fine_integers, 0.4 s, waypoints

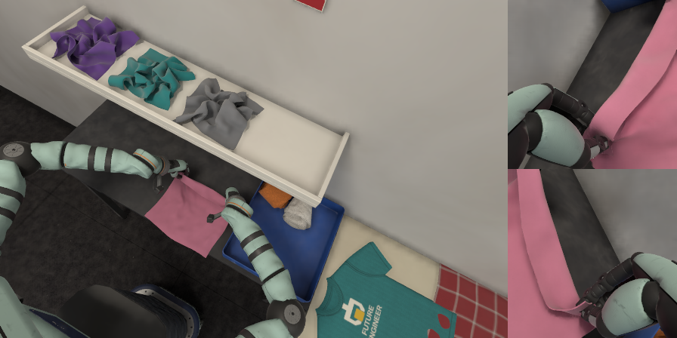R 595 -91 856, -1 0 -100, 87 50 -1, 0, tips 10 41 101, 18 43 104, 2 48 105. L 595 113 856, -1 0 -100, -90 43 1, 0, tips 14 -38 102, 20 -48 105, 3 -45 103. Base. Camera 292 -223 1776, 45 12 -89, 46 -88 12
59458,-9115,85581,-15697,-27104,88,0,1005,4103,10069,1751,4296,10413,189,4822,10484,59452,11309,85636,16671,-26558,-99,0,1427,-3812,10200,1991,-4765,10485,330,-4482,10285,0,0,0

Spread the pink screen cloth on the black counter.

63268,-9093,83675,-15740,-27133,15,0,1558,5961,9045,1622,2635,9513,348,3834,9981,63219,11304,83763,16716,-26589,-26,0,1631,-5978,8999,1605,-2896,9571,403,-3995,10023,-3,12,1
